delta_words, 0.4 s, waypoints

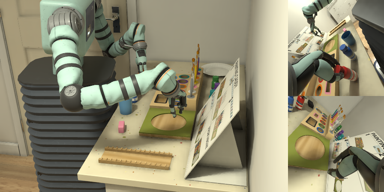R 97 659 1208, 0 100 0, 68 0 74, 12, tips 13 22 104, 13 56 106, 5 36 62. L -35 682 1616, -1 100 0, -29 0 96, 21, tips 13 -22 104, 18 -56 105, 3 -56 105. Base. Camera 780, -2 44 90, 100 3 0

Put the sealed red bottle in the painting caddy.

R right 0 close 1t500500500i500500500m500500500 L right 43 up 46 near 12 tipaway 0 close 15t501490498i499506498m500504499 B500500500
